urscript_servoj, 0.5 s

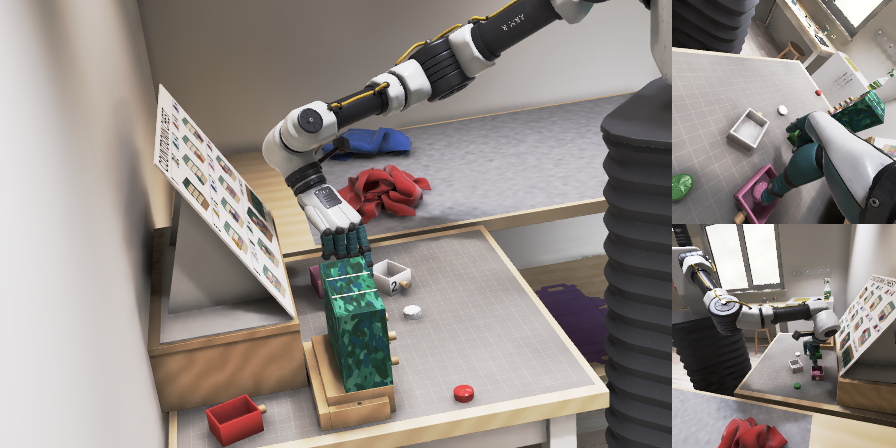R joints 6 59 74 96 -88 -91, 345 -506 63, 0 0 -100, 23 97 0, 68, tips 15 -10 123, 15 102 125, 6 44 75, -10 41 66, -21 39 60. Torso joints 399. Base. Camera 1494 420 772, -71 -58 -40, -59 80 -11
servoj([0.1123, 1.0324, 1.2985, 1.6705, -1.5371, -1.5918])
rq_move(75)
set_thumb([0.015, -0.010, 0.123])
set_index([0.015, 0.102, 0.125])
set_middle([0.006, 0.044, 0.075])
set_ring([-0.010, 0.041, 0.066])
set_little([-0.021, 0.039, 0.060])
set_torso([0.399])
set_base([0.000, 0.000, 0.0000])

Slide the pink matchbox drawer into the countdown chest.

servoj([-0.0515, 1.1762, 1.3436, 1.8451, -1.3037, -1.4614])
rq_move(101)
set_thumb([0.015, -0.004, 0.124])
set_index([0.015, 0.095, 0.126])
set_middle([0.006, 0.043, 0.074])
set_ring([-0.010, 0.041, 0.065])
set_base([0.000, 0.000, 0.0003])
